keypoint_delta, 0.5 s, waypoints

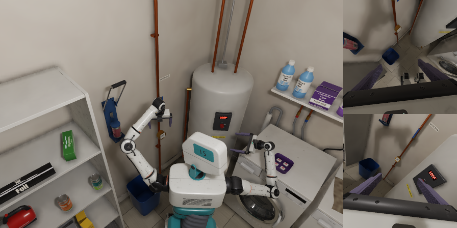R 510 1236 1145, -70 45 55, 38 -42 82, 128. L -59 1036 1105, 1 96 29, 99 -4 11, 128. Camera 2290, 1 64 76, 100 -2 0

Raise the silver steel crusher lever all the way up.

L505487514496484485578512506
